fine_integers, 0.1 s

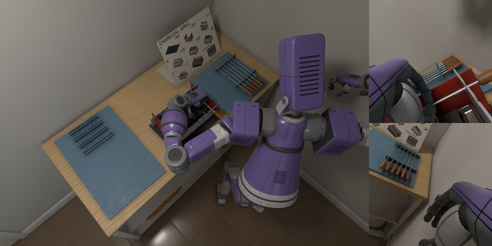R 321 -287 252, 0 0 -100, 82 57 0, 28, tips 15 25 124, 23 69 125, 6 68 125, -10 40 66. L 270 343 119, 24 -32 -92, -72 57 -39, 0, tips 18 -38 106, 20 -52 108, 7 -45 63, -10 -42 56. Base. Camera -434 389 1222, 46 4 -89, 11 -99 1
32082,-28683,25223,-14481,-27844,40,2790,1473,2543,12434,2350,6858,12502,622,6808,12501,-985,4013,6563,27008,34323,11897,-12738,27154,-6158,0,1775,-3791,10560,1983,-5169,10774,657,-4488,6273,-985,-4250,5626,0,0,0

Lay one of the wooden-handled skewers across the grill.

32073,-28696,25227,-14483,-27844,38,2801,1484,2521,12436,2348,6865,12500,619,6847,12507,-983,4012,6573,26992,34280,11763,-12748,27124,-6137,4,1847,-4757,10052,2115,-4174,10052,658,-4490,6265,-983,-4253,5618,-5,7,1
